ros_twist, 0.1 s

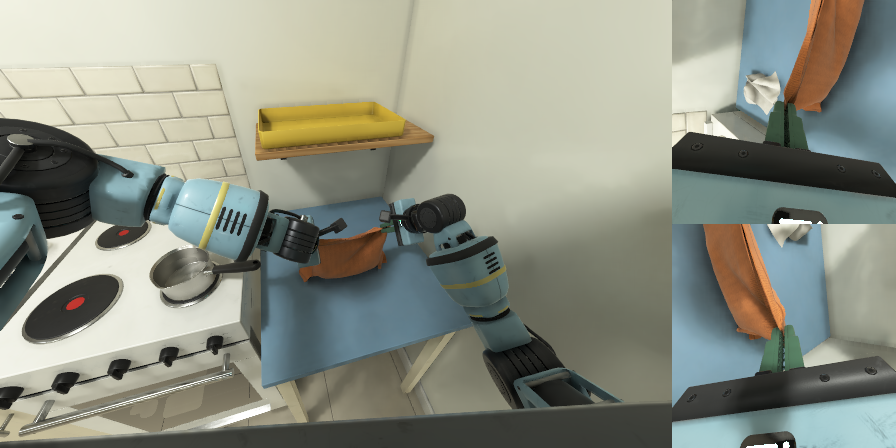R 589 -172 1017, 62 31 -72, 71 16 68, 4. L 540 41 1015, 69 -6 -72, -72 -15 -68, 3. Base. Head -3 40. Camera 102 -4 1448, 76 -4 -64, -5 -100 0

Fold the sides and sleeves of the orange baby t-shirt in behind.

right_twist: {linear: {x: -0.095, y: -0.018, z: -0.099}, angular: {x: -0.01, y: 0.18, z: -0.01}}
right_gripper: {position: 0.006}
left_twist: {linear: {x: -0.091, y: -0.019, z: -0.098}, angular: {x: -0.12, y: 0.19, z: 0.00}}
left_gripper: {position: 0.000}
cmd_vel: {linear: {x: 0.000, y: 0.000}, angular: {z: 0.00}}
head: {pan: 0.00, tilt: 0.00}
